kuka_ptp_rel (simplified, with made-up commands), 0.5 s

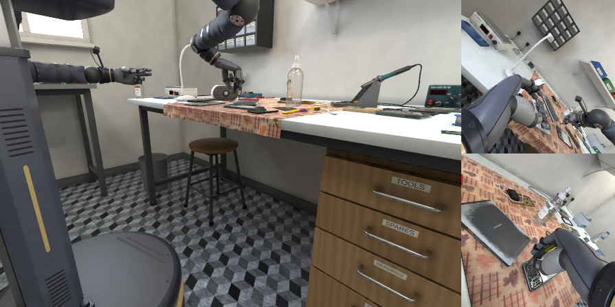R joints 62 21 -86 84 22 -104 117, 592 -164 827, 11 -14 -98, 56 -81 18, 4, tips 15 36 124, 25 56 126, 6 55 125, -10 41 61, -22 40 55. L joints -17 27 7 103 120 -36 -3, 471 229 904, 29 -96 0, -96 -29 0, 35, tips 15 -22 124, 24 -72 125, 6 -72 125, -10 -40 66, -22 -39 59. Torso joints 704. Base. Camera -283 -670 856, 82 49 -29, 52 -86 0

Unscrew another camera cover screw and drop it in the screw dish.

R: PTP_REL {A1 1.49, A2 0.37, A3 -1.09, A4 0.79, A5 1.60, A6 -0.31, A7 0.59}
R: GRIP(0.0)
R: SET_thumb({thumb_x 0.0, thumb_y 1.5, thumb_z -0.3})
R: SET_middle({middle_x 0.1, middle_y -0.5, middle_z -0.2})
R: SET_ring({ring_x 0.2, ring_y 1.4, ring_z -3.9})
R: SET_little({little_x 0.3, little_y 0.8, little_z -2.5})
L: PTP_REL {A1 -0.03, A2 0.12, A3 -0.01, A4 0.17, A5 -0.04, A6 0.12, A7 0.19}
L: GRIP(34.6)
SET_torso({t1 -1.0})
